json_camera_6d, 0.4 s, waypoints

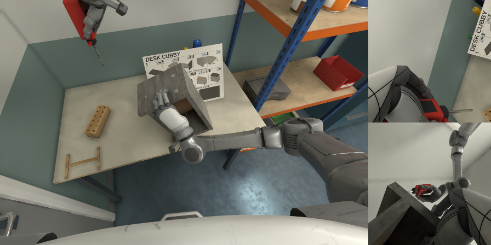R -83 -98 622, -24 -81 54, -53 -36 -77, 11, tips 15 31 133, 25 59 136, 1 57 134, -12 55 129. L -289 -284 526, -56 50 67, 1 80 -60, 36, tips 14 -24 133, 21 -77 136, 6 -75 135, -11 -73 131. Base. Head -5 56. Camera 1573, 0 -56 -83
{"right": {"position": [-0.083, -0.098, 0.622], "rotation": [-0.815, 0.469, 0.340, -0.528, -0.357, -0.771], "gripper": 0.011, "thumb": [0.015, 0.031, 0.133], "index": [0.025, 0.059, 0.136], "middle": [0.001, 0.057, 0.134], "ring": [-0.012, 0.055, 0.129]}, "left": {"position": [-0.289, -0.284, 0.526], "rotation": [0.832, 0.326, 0.450, 0.008, 0.803, -0.596], "gripper": 0.036, "thumb": [0.014, -0.024, 0.133], "index": [0.021, -0.077, 0.136], "middle": [0.006, -0.075, 0.135], "ring": [-0.011, -0.073, 0.131]}, "base": [0.000, 0.000, 0.000], "head": [-0.089, 0.976]}

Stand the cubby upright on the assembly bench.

{"right": {"position": [-0.143, -0.070, 0.638], "rotation": [-0.672, 0.549, 0.497, -0.700, -0.252, -0.668], "gripper": 0.000, "thumb": [0.026, 0.088, 0.099], "index": [0.016, 0.023, 0.113], "middle": [0.005, 0.043, 0.126], "ring": [-0.011, 0.052, 0.128]}, "left": {"position": [-0.290, -0.285, 0.527], "rotation": [0.829, 0.328, 0.453, 0.007, 0.804, -0.595], "gripper": 0.020, "thumb": [0.026, -0.075, 0.109], "index": [0.021, -0.047, 0.125], "middle": [0.007, -0.062, 0.131], "ring": [-0.011, -0.066, 0.129]}, "base": [0.000, 0.000, 0.000], "head": [-0.088, 0.976]}
